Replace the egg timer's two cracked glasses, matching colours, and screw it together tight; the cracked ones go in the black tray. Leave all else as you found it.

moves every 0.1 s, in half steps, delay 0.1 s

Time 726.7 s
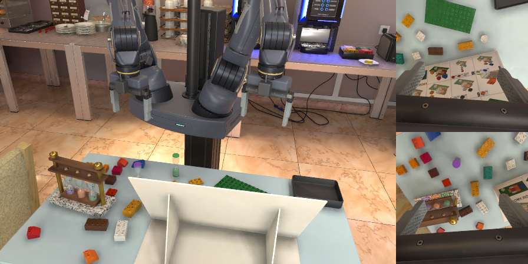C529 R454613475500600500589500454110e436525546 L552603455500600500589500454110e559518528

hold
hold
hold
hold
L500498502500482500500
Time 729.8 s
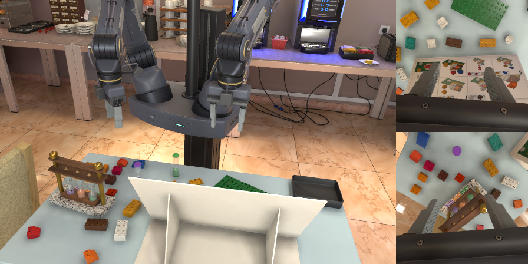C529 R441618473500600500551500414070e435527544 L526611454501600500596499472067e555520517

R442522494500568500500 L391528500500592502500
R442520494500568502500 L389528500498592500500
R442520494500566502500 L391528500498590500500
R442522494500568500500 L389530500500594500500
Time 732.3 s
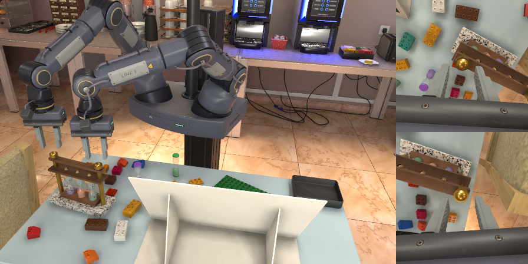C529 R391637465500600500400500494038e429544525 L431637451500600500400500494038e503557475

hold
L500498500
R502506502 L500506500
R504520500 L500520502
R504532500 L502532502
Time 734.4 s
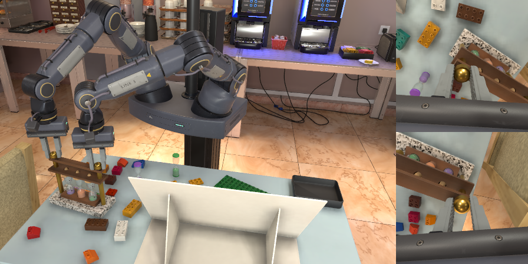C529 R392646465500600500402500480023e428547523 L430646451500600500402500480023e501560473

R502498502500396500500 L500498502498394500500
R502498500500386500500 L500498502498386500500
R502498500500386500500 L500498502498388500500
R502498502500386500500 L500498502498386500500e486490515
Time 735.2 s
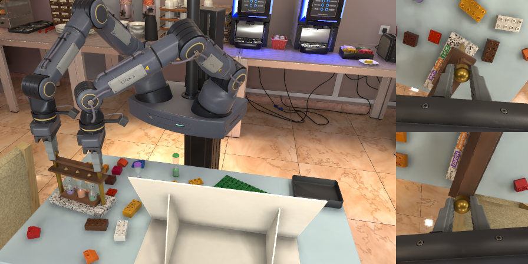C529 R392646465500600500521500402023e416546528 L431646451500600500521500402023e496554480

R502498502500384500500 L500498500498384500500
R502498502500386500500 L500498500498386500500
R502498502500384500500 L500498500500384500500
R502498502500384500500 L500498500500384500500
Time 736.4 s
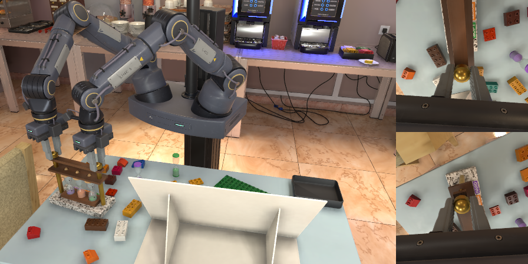C529 R392646465500600500540500592023e398551535 L430646451500600500540500592023e484548495

R500498502500390500512 L504498502500390500512
R500498502500402500500 L504498502500402500500
R500498502500422500500 L504498502500422500500
R500498502500454500500 L504498502500454500500
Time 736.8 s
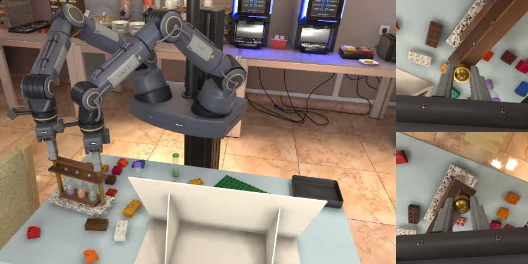C529 R392646465500600500467500594023e393554537 L430646451500600500467500594023e479549500

L502498502500484500500
R504498500500498500500
hold
hold
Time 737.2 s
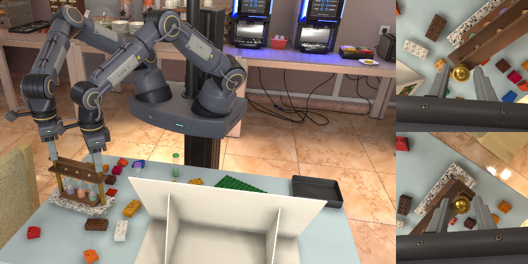C529 R392646465500600500455500589035e392555537 L430646451500600500455500589035e478549501

hold
R502498502500524500500 L502498500500526500500
R502498502500554500500 L502498500500554500500
R502498500500582500500 L504498500500582500500
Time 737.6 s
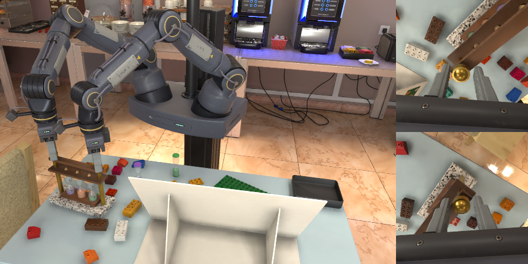C529 R392646465500600500466500594035e393555537 L430646451500600500466500594035e478549501

R502500500500602500500 L502498502500602500500
R502498500500610502500 L502498500500610500500
R502498502500616500500 L502498500500616500500
R504498500500614500500 L502498500500614500500
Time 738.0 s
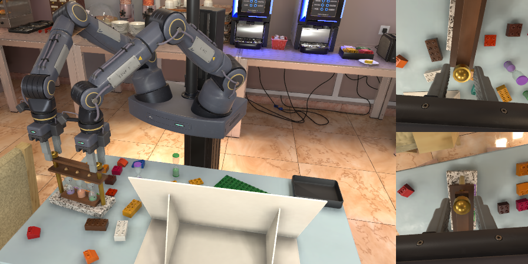C529 R392646465500600500538500592035e397552536 L430646451500600500538500592035e482549497

R502498502500614500500 L502498502502614500500
R502498502500616500500e519494490 L502498502502614500500
R502498502500614500500 L502500500500614500500
R502498500500614500500 L502500502500616500500
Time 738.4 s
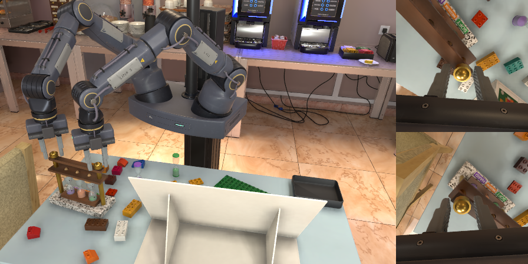C529 R392646465500600500594500534035e402549534 L430646451500600500594500534035e487549491

R502498500500616500500 L502498502500616500500
R502498502500614500500 L502498500500614500500
R502498502500616500500 L502498500500616500500e521516470
R502498500500614500500 L502498502500612500500
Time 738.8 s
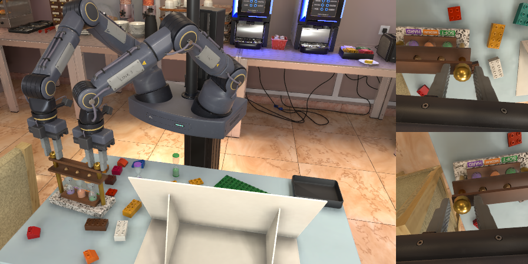C529 R392646465500600500592500462035e407547532 L430646451500600500592500462035e491551486

R502498500500616500500 L502498502500616500500
R502498502500614500500 L502500502500614500500
R502498502500616500500 L502500500500616500500
R502500502500614500500 L502500500500614500500
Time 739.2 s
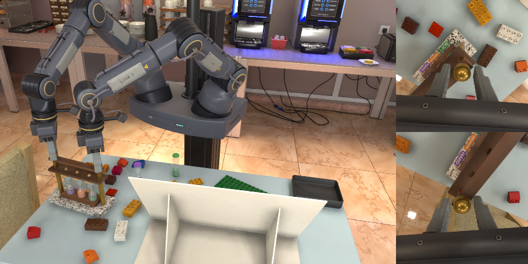C529 R392646465500600500524500403035e414546529 L430646451500600500524500403035e495553481

R500498502500614500500 L502498502500614500500
R500498502500612500500 L502498502500614500500
R502498500500614500500 L500498502500616500500
R502500502500614500500 L500500500500614500500
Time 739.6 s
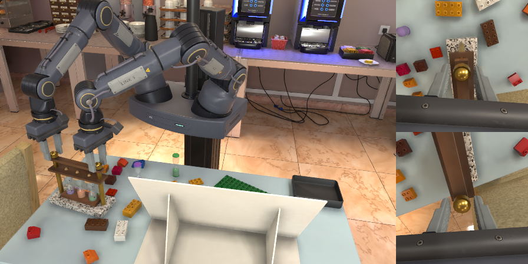C529 R392646465500600500445500416035e420546526 L430646451500600500445500417035e498556477

R502498502500616500500 L500500502500616500500
R502498502500616500500 L502498502500614500500
R502498502500612500465 L502498502500612500465e510524481
R500498502500594500500 L502498500500594500500
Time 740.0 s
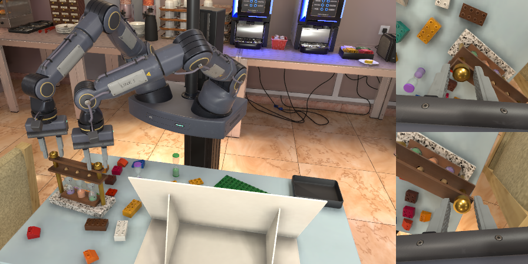C529 R392646465500600500401500486035e427547523 L430646451500600500401500485035e500560474

R500500502500568500500 L502498500500568500500
R502498500500538502500 L500498502500538500500
R502498502500510502500 L502498502500510500500
R502498502500476500500 L502498502500478500500
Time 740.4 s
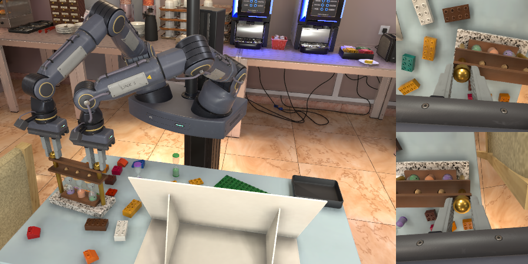C529 R392646465500600500404500527025e431548521 L430646451500600500404500527024e502563472

R502498502500448502500 L502498502500448500500
R502498502500420502500 L500498502498418500500
R502498502500398502500 L500498502498398500500
R502498502500386502500 L500498502498388500500
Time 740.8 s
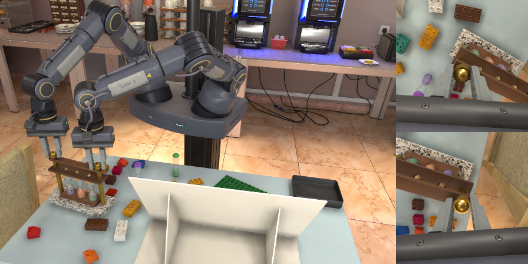C529 R392646465500600500401500484024e429547523 L430646451500600500401500483024e501561473

R502498500500386500500 L500498502498388500500
R502498500500384500500 L500498502498386500500e487490513
R502498500498386500500 L500498502498386500500
R502498502498384500500 L498498502498384500500
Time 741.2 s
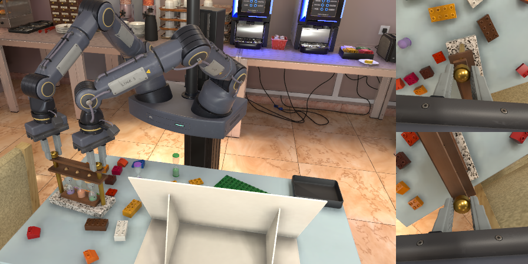C529 R392646465500600500445500416024e422546525 L431646451500600500445500416024e499557476

R502498502498384500500 L498498502498384500500
R502498502498384500500 L498498500498384500500
R502498502498386500500 L498498500498386500500
R502498502498384500500 L498498500500384500500
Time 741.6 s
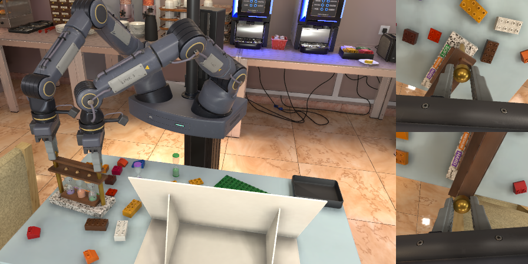C529 R392646465500600500525500403024e415546528 L431646451500600500525500403024e496554480

R502498502500384500500 L500498500500384500500
R502498502500384500500 L500498500500384500500
R502498502500386500500 L500498500500386500500
R502498502500384498500 L500498500500382500500
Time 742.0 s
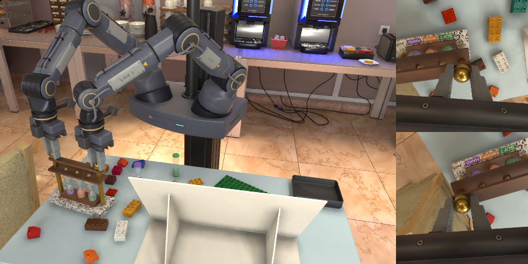C529 R392646465500600500589500454024e409547531 L430646451500600500589500454024e492551485

R502498502500386498500 L500498500500386500500
R502498502500386500500 L502498500500386500500
R502498502500386500500 L502498500500386500500e480500518
R502498502500386500500 L502498500500384500500
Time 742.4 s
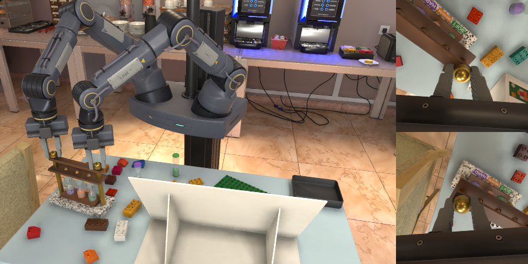C529 R392646465500600500594500535024e403549533 L430646451500600500594500534024e488549490

R502498502500384500500 L502498500500384500500
R502498502500388500500 L504498500500388500500
R502498502500386500500 L504498500500384500500
R502498502500386500500 L504498500500384500500
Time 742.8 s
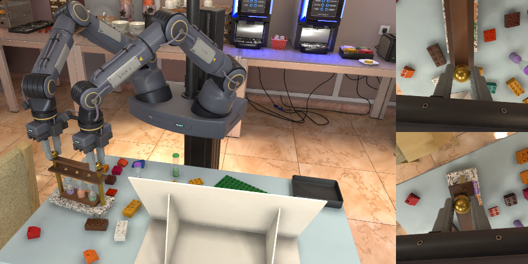C529 R392645465500600500537500593024e398551536 L430646451500600500537500593024e484549495

R502498502500390500511 L504498500500390500511
R502498502500406500500 L504498502500408500500
R502498502500428500500 L504498502500430500500
R502498500500462500500 L504498502500462500500
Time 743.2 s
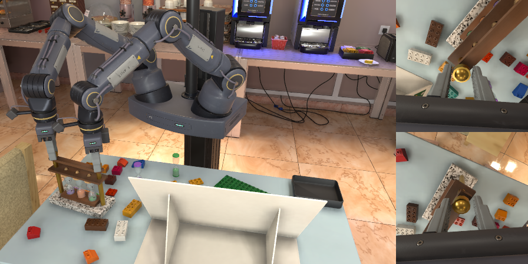C529 R392645465500600500465500594035e393554537 L430645451500600500466500594035e479549500

hold
hold
hold
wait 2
R504498500500524500500 L502498500500524500500
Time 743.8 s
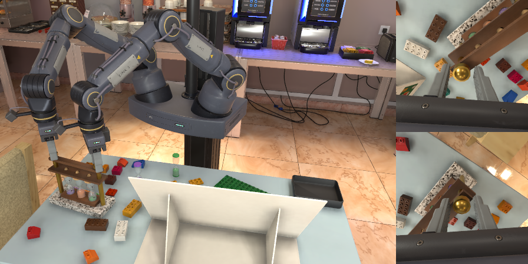C529 R392645465500600500455500589035e392555538 L430645451500600500455500589035e478549501

R504498500500552500500 L502498500500552500500
R502498500500582500500 L502498500500582500500
R502498502500602500500 L502498502500602500500
R502498502500614500500e517490490 L502498500500614500500e526502467
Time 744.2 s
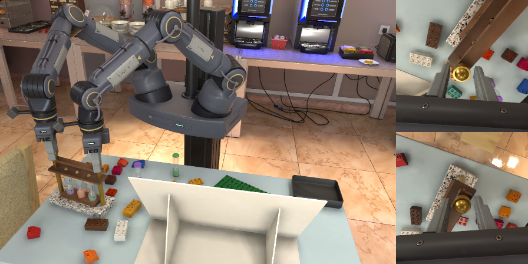C529 R392645465500600500487500599035e394554537 L430645451500600500487500599035e480549499

R502498502500616500500 L502498500500616500500
R502498500500616500500 L502498500500616500500
R502498500500614500500 L502500502500614500500
R502498502500616500500 L502500502502616500500
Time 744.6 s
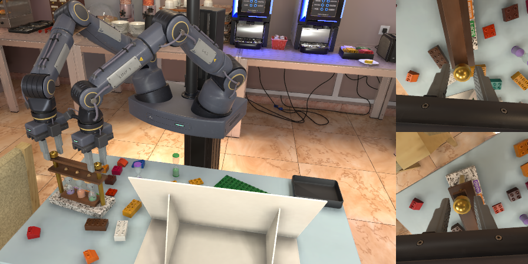C529 R392646465500600500564500577035e399551535 L430645451500600499565500576035e485549493

R502498502500616500500 L502498502502614500500
R502498500500616500500 L502498500500616500500
R502498500500614500500 L502498500500614500500
R502498502500614500500 L502498502500616500500
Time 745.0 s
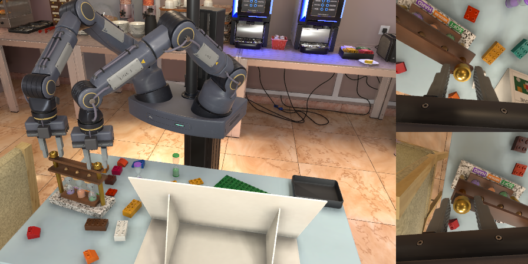C529 R392645465500600499600500503035e404548533 L430645451500600500600500503035e489550488

R502498502500616500500 L502498500500616500500
R502498502500616500500 L502500500500616500500
R502498500500614500500 L502500502500614500500
R502498502500616500500 L502498502500616500500
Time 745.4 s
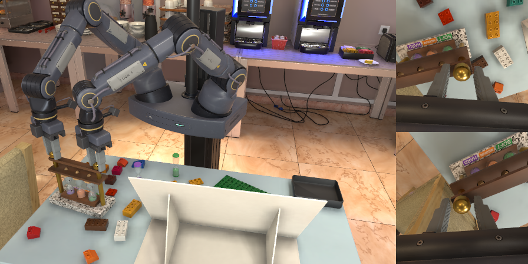C529 R392645465500600500570500428035e411546531 L430645451500600500570500428035e493552484

R502498502500616500500 L502498502500616500500
R502500502500614500500 L502500502500614500500
R500500500500614500500 L502500502500614500500e515522475
R500498502500616500500 L500498500500616500500
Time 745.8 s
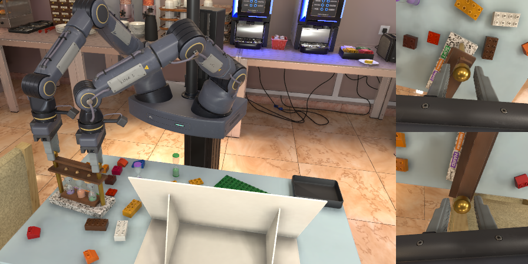C529 R392645465500600500504500400035e417546528 L430645451500600500504500400035e496555480

R502498502500616500500 L500498500500614500500
R502498502500614500500 L500498502500614500500
R502498502498614500500 L502498502500616500500
R502498502500614500500 L502498502500614500500
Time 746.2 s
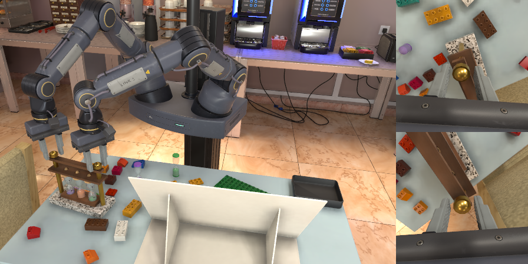C529 R392645465500600500421500438035e424546525 L430645451500600500422500438035e499558475

R502500502500610500465 L502500500500610500464
R502498500500594500500 L500500502500594500500
R500498502500570500500 L500498502500570500500
R500498502500538502500 L502498502500538500500
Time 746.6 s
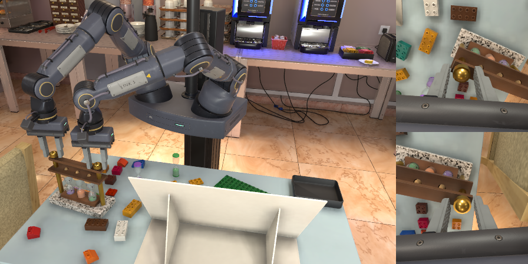C529 R392645465500600500401500511034e430548522 L430646451500600500401500511035e501562473

L502498502500514500500
hold
hold
R502498502500500500500
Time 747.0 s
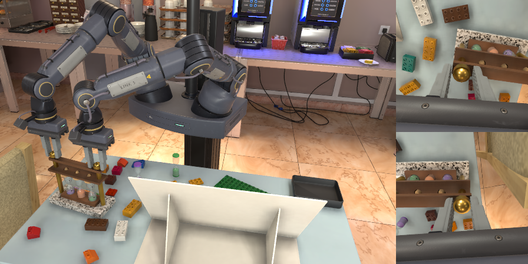C529 R392645465500600500404500528024e432548521 L430645451500600500404500528031e502562472

hold
hold
hold
R502498502500474500500 L500498502500476502500
R502498502500446500500 L500498502500446502500e498500502
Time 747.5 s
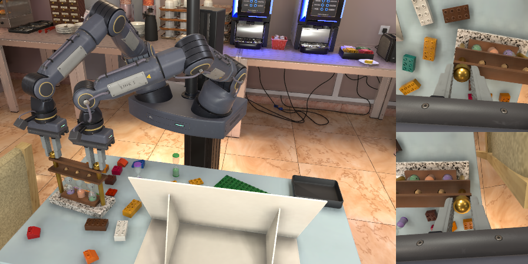C529 R392645465500600500404500526024e432548521 L430645451501600500404500526024e501562472

R502498502500416500500 L500498502498416500500
R502498502500396500500 L500498502498396500500
R502498502500386500500 L500500502498386500500
R502498502500388500500 L500500502498386500500
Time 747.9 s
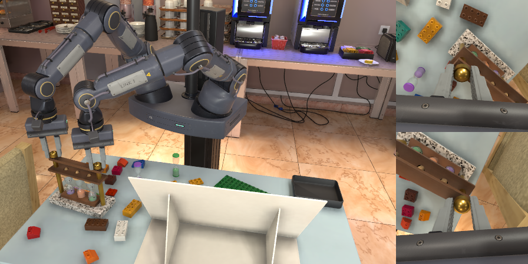C529 R392645465500600500407500463024e427547523 L430645451500600500407501463024e500560474

R502498502500386500500 L500500502498386500500
R502498502500384500500 L500500502498384500500
R502500502500384500500 L500500502498384500500
R502500502500386500500 L498500500498386500500e484492514
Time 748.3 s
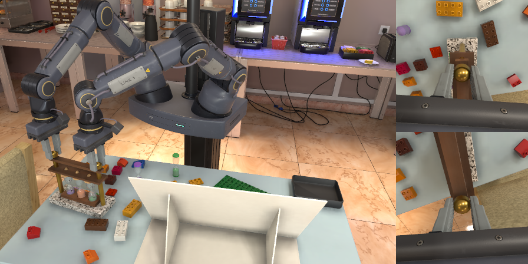C529 R392645465500600500464500407024e421546526 L430645451500600501464500407024e498556477

R502500502500384500500 L498500500498384500500
R502500502500384500500 L498500500498384500500
R502500502500388500500 L498500500498386500500
R502500502500384500500 L500500500498382498500
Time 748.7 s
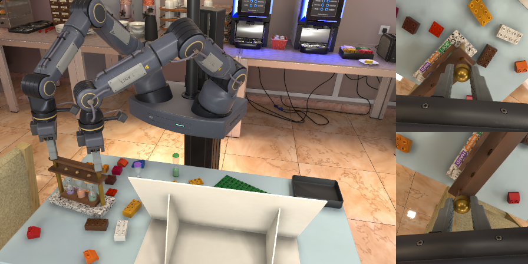C529 R392645465500600500546500411024e414546529 L430645451500600500545500411024e495554481

R502500502500386500500 L500500500498386498500
R502500502500384500500 L500500500498384500500
R502500502500384500500 L500500500498384500500
R502500502500386500500 L500500500500386498500
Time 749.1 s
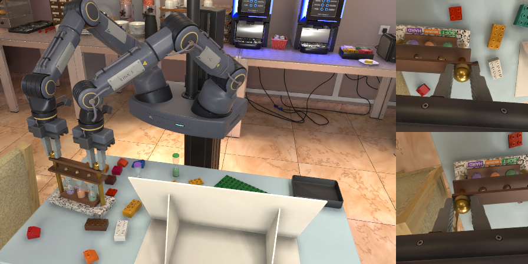C529 R392645465500600500597500474024e408547532 L430645451500600500596500473024e491551486

R502500500500386500500 L500500500500384500500
R502500500500388500500 L500500500498384498500
R502500500500386500500 L500500500500384498500e478502518
R502500502500386500500e467520510 L502500500500386498500
